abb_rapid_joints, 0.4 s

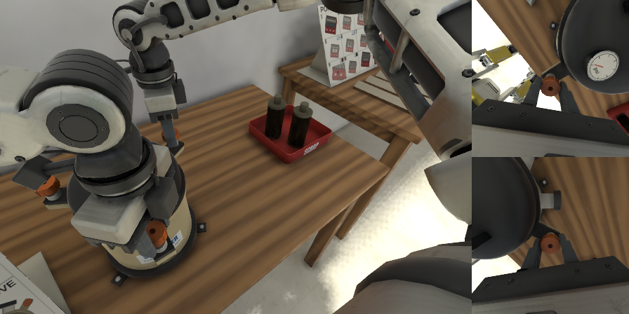R joints 114 18 -124 79 -61 71 150, 511 -101 197, 0 0 -100, 98 -19 0, 35. L joints 94 13 -88 116 95 -92 153, 299 -13 206, 0 1 -100, 77 -64 -1, 34. Torso joints 372. Base. Camera 111 -39 508, 62 -34 -70, -48 -88 0
T_ROB_R: MoveAbsJ [113.7,17.9,-123.9,79.1,-61.4,70.9,150.3], vmax, fine, tool0;
T_ROB_R: g_MoveTo 34.7;
T_ROB_L: MoveAbsJ [93.9,13.1,-87.6,115.9,95.0,-91.8,152.9], vmax, fine, tool0;
T_ROB_L: g_MoveTo 34.1;
Set_torso [372.0];
Set_base [0.0,0.0,0.0];

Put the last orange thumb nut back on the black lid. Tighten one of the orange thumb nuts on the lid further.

T_ROB_R: MoveAbsJ [113.9,17.9,-123.7,79.0,-61.3,71.2,150.1], vmax, fine, tool0;
T_ROB_R: g_MoveTo 0.4;
T_ROB_L: MoveAbsJ [94.5,13.3,-89.0,116.0,94.9,-90.1,152.8], vmax, fine, tool0;
T_ROB_L: g_MoveTo 0.0;
Set_torso [369.3];
Set_base [0.1,0.0,0.0];
